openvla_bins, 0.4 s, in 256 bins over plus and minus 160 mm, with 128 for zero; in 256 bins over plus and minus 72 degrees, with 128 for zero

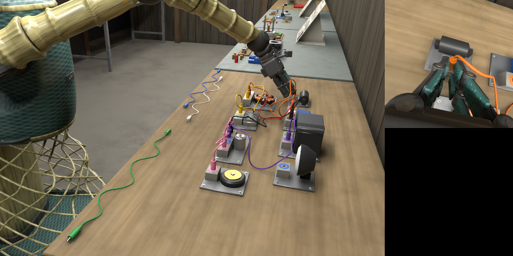R 380 -150 1339, 57 80 21, -32 44 -84, 12. Base. Camera 501, 0 -90 -44

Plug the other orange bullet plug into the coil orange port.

129 116 123 128 128 128 0 128 128 128
